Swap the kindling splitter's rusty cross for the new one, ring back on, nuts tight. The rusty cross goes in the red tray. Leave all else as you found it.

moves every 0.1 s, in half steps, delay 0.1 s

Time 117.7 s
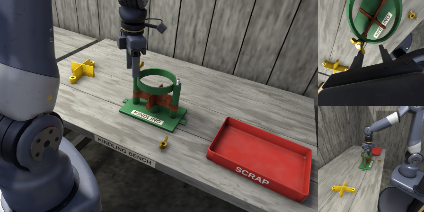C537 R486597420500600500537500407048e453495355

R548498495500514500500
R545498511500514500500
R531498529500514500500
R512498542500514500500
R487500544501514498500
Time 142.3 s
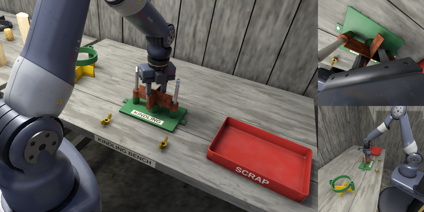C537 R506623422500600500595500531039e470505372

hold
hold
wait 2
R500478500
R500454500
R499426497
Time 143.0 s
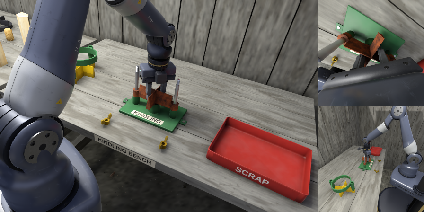C537 R506622422500600500595500531037e469505371

R499410497
R499398497
R501400498
R501404498
R502408496
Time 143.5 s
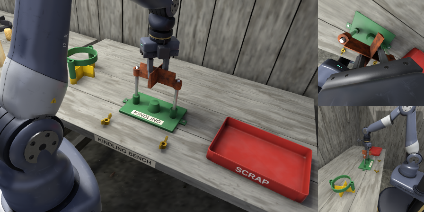C537 R506599422500600500595500531037e462499361

R508414492
R523432484
R549458467
R575484450
R589506443
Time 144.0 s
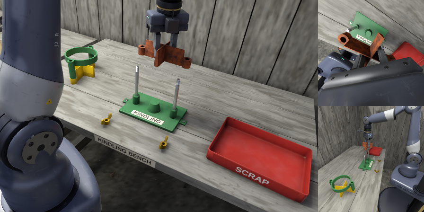C537 R513580417500600500595500531036e462497354

R591518442
R589528443
R589532441
R589536443
R586538444
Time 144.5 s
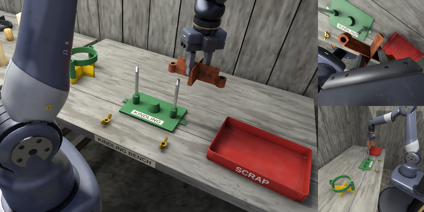C537 R536587403499600500595500531036e472500355

R586540444
R585542446
R583544445
R583544445
R582546449
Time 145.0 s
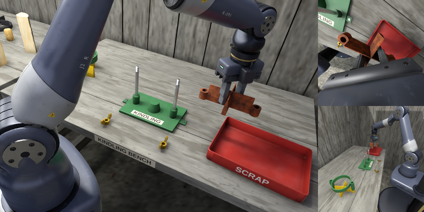C537 R560599388499600500595501531036e489508354

R582548449
R577550449
R571548453
R551540468
R530528481
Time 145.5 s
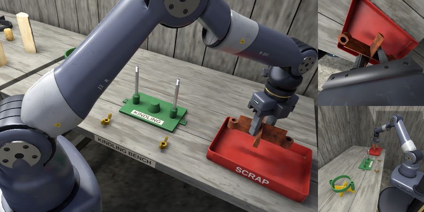C537 R582614374499600501595501531036e507521352

R513510490
R503498497
hold
hold
R497494501
hold
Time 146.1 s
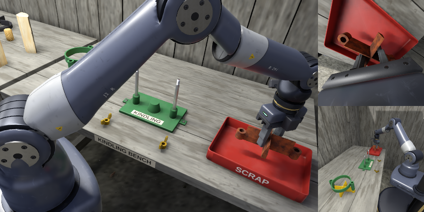C537 R586619372500600500595500531036e511526351

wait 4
R496492500
hold
R497492501
hold
hold
R497508501
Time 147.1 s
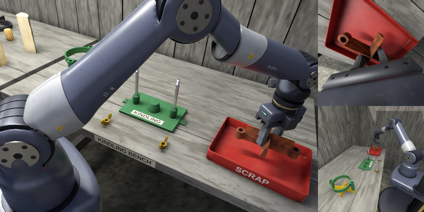C537 R586619372500600500595500531036e511525351

R498524504
R498538505
R498542504
R497538501
R498528499
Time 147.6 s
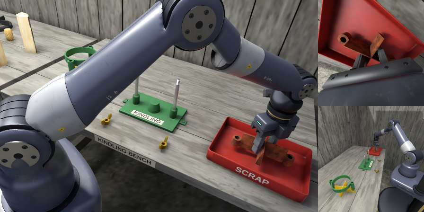C537 R586629373500600500595500531036e513529352

R498518499
R498510499
hold
R498504499498500499515
hold
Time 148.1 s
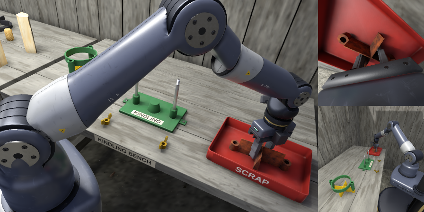C537 R586633373500600500595500531037e515531353

R498502499500500500500
hold
hold
hold
R498478499
R496454500
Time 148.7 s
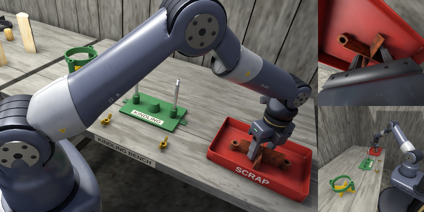C537 R586634373500600500595500531052e515532353

R493430501500502500500
R486416507500506500500
R467414520500510500500
R446422533500512500500
R432432544500514500500
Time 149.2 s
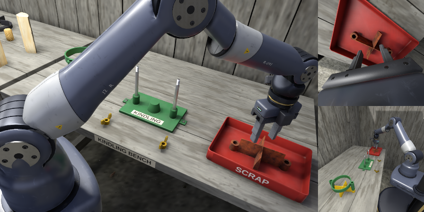C537 R582616375500600500596500527052e507522353

R424444549500518500500
R420454552500518500500
R417460553502518501500
R417466555502520501500
R413468558501522503500
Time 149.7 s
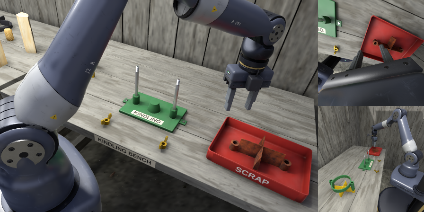C537 R559600391501600500600499509052e487507356

R412472555499522502500
R412476555500522500503
R414480556502522501500
R413480558501522503500
R413482558501522503500
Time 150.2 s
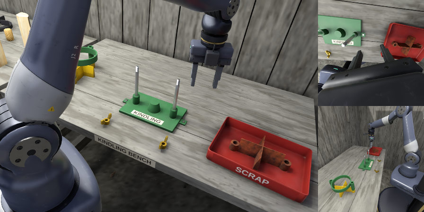C537 R538594405501600500600499490055e475502358

R411484557502524501500
R411488557502524501500
R413488558500524500500
R413492558499524502500
R411492559502526501500
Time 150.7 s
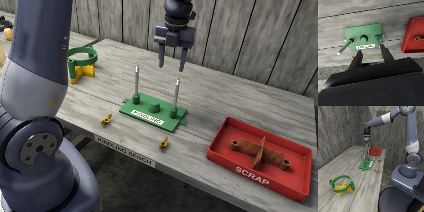C537 R514590421501600500595499468055e464499360

R411494559502526501500
R412496555501524503500
R411498557501524503500
R413498558502524501500
R413500558502524501500
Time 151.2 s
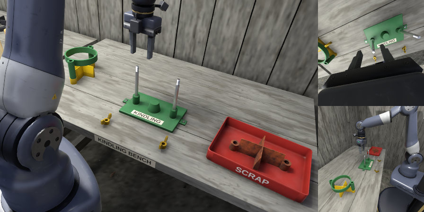C537 R489589438500600500585500447055e457499365

R413504558502524501500
R413506558502522501500
R413508558499522502500
R414510556499522502500
R411514557502520501500
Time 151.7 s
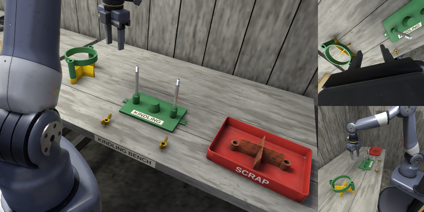C537 R465590454501600499571499430055e450503375

R413518558502518501500
R416524557502520501500
R419532554502518501500
R421538550501516503500
R430550545501516503500
